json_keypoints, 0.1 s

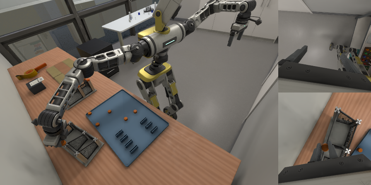R 169 -791 976, -21 -27 -94, -79 61 0, 22. L 300 431 1069, 0 0 -100, 0 -100 0, 110. Base. Camera 676 -583 1551, -63 34 -70, 58 80 -13
{"right": {"points": [193.5, -758.8, 1089.1, 185.4, -804.4, 976.4, 151.8, -778.6, 976.4]}, "left": {"points": [300.0, 430.8, 1189.1, 300.3, 365.8, 1069.1, 300.0, 495.8, 1069.2]}, "base": [0.0, 0.0, 0.000]}

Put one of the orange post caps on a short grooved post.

{"right": {"points": [193.1, -759.1, 1087.2, 176.2, -798.0, 974.5, 160.2, -785.7, 974.5]}, "left": {"points": [300.1, 430.8, 1189.1, 300.3, 365.8, 1069.0, 300.0, 495.8, 1069.1]}}
